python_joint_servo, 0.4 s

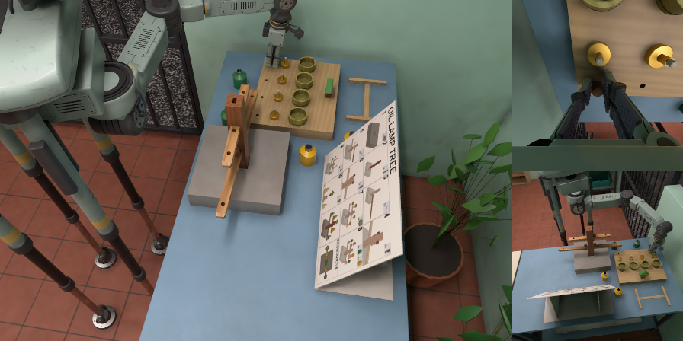R joints -73 95 95 73 86 94 20, 691 380 63, -13 4 -99, -34 -94 0, 19. Torso joints 617. Base. Camera 454 -759 1033, 8 57 -82, 98 -18 -4
arm.servo_j([-1.277, 1.658, 1.660, 1.281, 1.504, 1.641, 0.345])
arm.gripper.move(0.019)
torso.move(0.617)
base.move(0.000, 0.000, 0.000)

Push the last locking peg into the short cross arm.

arm.servo_j([-1.283, 1.706, 1.626, 1.290, 1.469, 1.683, 0.347])
arm.gripper.move(0.016)
